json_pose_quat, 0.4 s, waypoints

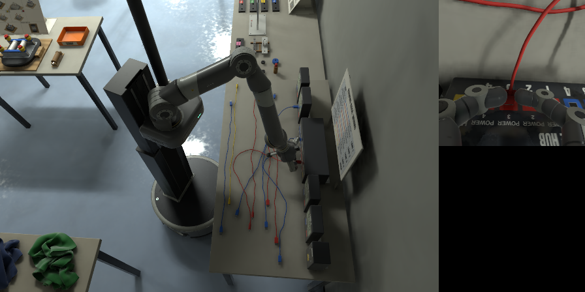R 639 208 54, 38 21 -90, -42 91 3, 9, tips 0 -18 159, 30 126 156, 0 13 161, -30 127 155. Base. Camera 731 -588 1507, -30 42 -86, 89 45 -8
{"arm": {"position": [0.639, 0.208, 0.054], "rotation": [0.213, -0.207, 0.953, 0.062], "gripper": 0.009, "thumb": [0.000, -0.018, 0.159], "index": [0.030, 0.126, 0.156], "middle": [0.000, 0.013, 0.161], "ring": [-0.030, 0.127, 0.155]}, "base": [0.000, 0.000, 0.000]}

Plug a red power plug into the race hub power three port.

{"arm": {"position": [0.650, 0.214, 0.055], "rotation": [0.215, -0.204, 0.953, 0.064], "gripper": 0.000, "thumb": [0.000, 0.001, 0.146], "middle": [0.000, -0.017, 0.140], "ring": [-0.030, 0.127, 0.156]}, "base": [0.000, 0.000, 0.001]}
